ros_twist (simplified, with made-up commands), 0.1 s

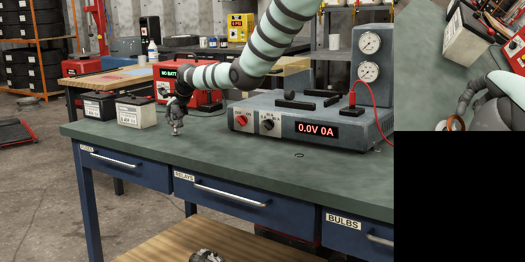R 667 -189 31, 0 0 -100, 92 -40 0, 13, tips 15 26 109, 22 63 110, 5 45 64, -12 42 58, -28 39 53. Base. Camera -471 922 475, 65 -70 -28, -74 -67 -6

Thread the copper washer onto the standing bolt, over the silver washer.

twist: {linear: {x: 0.004, y: 0.001, z: -0.057}, angular: {x: 0.00, y: 0.00, z: 0.00}}
gripper: {position: 0.000}
thumb: {thumb_x: 0.000, thumb_y: 0.000, thumb_z: 0.000}
index: {index_x: 0.000, index_y: 0.000, index_z: 0.000}
middle: {middle_x: 0.000, middle_y: 0.000, middle_z: 0.000}
ring: {ring_x: 0.000, ring_y: 0.000, ring_z: 0.000}
little: {little_x: 0.000, little_y: 0.000, little_z: 0.000}
cmd_vel: {linear: {x: 0.000, y: 0.000}, angular: {z: 0.00}}
